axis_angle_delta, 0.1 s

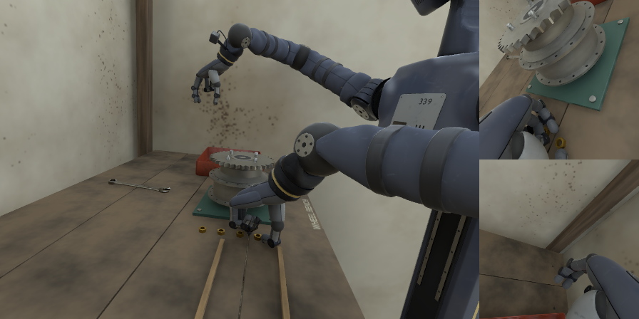R 595 -337 241, 0 0 -100, 80 -60 0, 61, tips 15 9 124, 24 84 125, 6 85 125, -10 40 66, -21 39 59. L 478 117 -3, 0 0 -100, -63 77 0, 12, tips 17 -28 106, 17 -66 108, 7 -43 74, -10 -40 66, -22 -39 60. Base. Camera 572 515 246, -12 -96 -23, -99 11 8

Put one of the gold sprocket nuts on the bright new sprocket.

right position: 0.0 0.0 0.0; gripper: 6.0; thumb: 0.0 0.0 0.0; index: 0.0 0.0 0.0; middle: 0.0 0.0 0.0; ring: 0.0 0.0 0.0; little: 0.0 0.0 0.1
left position: -0.1 0.1 -0.2; rotation: -0.93 -0.35 0.08 0.1; gripper: 0.5; thumb: 0.1 -0.5 0.0; index: 0.1 0.5 0.0; middle: 0.0 0.0 -0.1; ring: 0.0 0.0 -0.1; little: 0.0 0.0 0.0
base: 0.0 0.0 0.0
